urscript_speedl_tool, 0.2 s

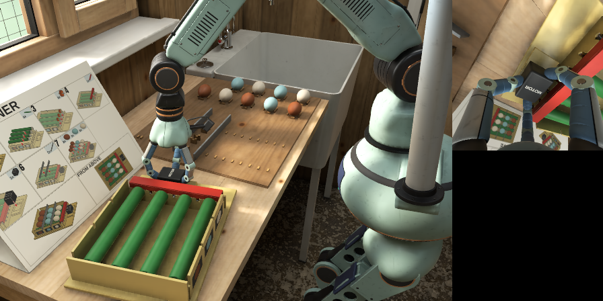R -127 597 823, -2 100 -4, -23 -5 -97, 47, tips 0 -15 143, 35 20 145, -34 19 145. Base. Camera 650, 0 55 84, 100 0 0

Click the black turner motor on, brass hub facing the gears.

speedl(in_tool([0.000, 0.001, -0.023, 0.00, 0.00, 0.00]), a=5)
rq_move(197)
set_thumb([0.000, 0.000, 0.000])
set_index([0.000, 0.000, 0.000])
set_middle([0.000, 0.000, 0.000])
set_base([0.000, 0.000, 0.00])
